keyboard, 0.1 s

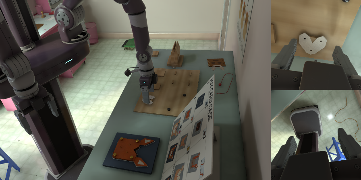R -382 524 590, 0 100 0, -66 0 -76, 94. L -10 692 903, 1 100 -1, -29 -1 -96, 82. Base. Camera 746, -6 59 81, 99 11 0

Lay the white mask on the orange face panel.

-
